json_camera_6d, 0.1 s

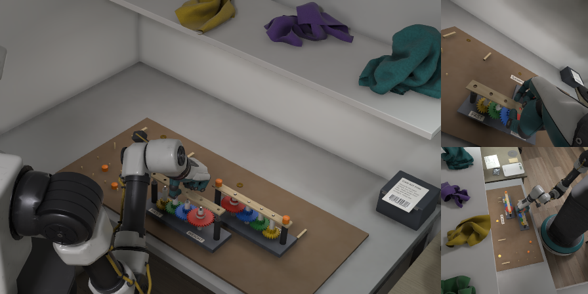R -91 110 1785, -16 73 66, 66 -42 63, 9, tips 17 30 106, 18 63 108, 6 45 63, -10 43 56, -22 42 51. Base. Camera 1263, 5 -80 -60
{"arm": {"position": [-0.091, 0.110, 1.785], "rotation": [-0.735, -0.536, 0.414, 0.658, -0.419, 0.626], "gripper": 0.009, "thumb": [0.017, 0.030, 0.106], "index": [0.018, 0.063, 0.108], "middle": [0.006, 0.045, 0.063], "ring": [-0.010, 0.043, 0.056], "little": [-0.022, 0.042, 0.051]}, "base": [0.000, 0.000, 0.000]}

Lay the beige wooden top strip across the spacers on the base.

{"arm": {"position": [-0.091, 0.113, 1.787], "rotation": [-0.733, -0.535, 0.419, 0.661, -0.418, 0.623], "gripper": 0.000, "thumb": [0.016, 0.034, 0.104], "index": [0.019, 0.055, 0.105], "middle": [0.006, 0.045, 0.063], "ring": [-0.011, 0.044, 0.055], "little": [-0.021, 0.041, 0.051]}, "base": [0.000, 0.000, 0.000]}
